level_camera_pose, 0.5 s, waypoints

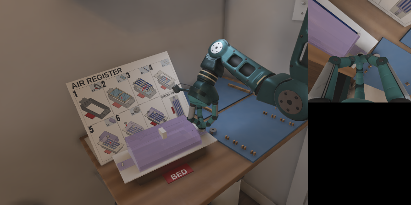R 109 441 597, -5 100 -2, 84 5 53, 0, tips 0 -8 147, 6 4 148, -4 3 148. Base. Camera 525, -6 49 87, 99 12 0
R527610399495600498584505553000t500500500i500500500m500500500 B500500500

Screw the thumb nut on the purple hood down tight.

R527613399496600498599504488004t500493502i501501501m501500500
